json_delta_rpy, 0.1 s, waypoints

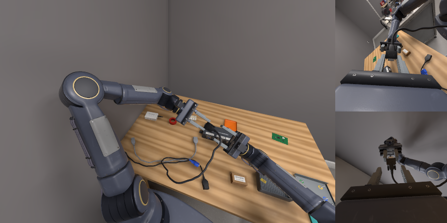R 448 18 267, -18 86 47, -75 19 -64, 55. L 445 88 292, 6 -93 -36, -75 20 -64, 33. Camera 44 42 734, 61 36 -70, 51 -86 0

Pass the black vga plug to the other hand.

{"right": {"position": {"x": -0.9, "y": 3.5, "z": 1.3}, "rotation": {"roll": -0.7, "pitch": -0.6, "yaw": -0.1}}, "left": {"position": {"x": 0.4, "y": 0.6, "z": 0.2}, "rotation": {"roll": -0.1, "pitch": 0.0, "yaw": 0.1}, "grip": 0.19}}
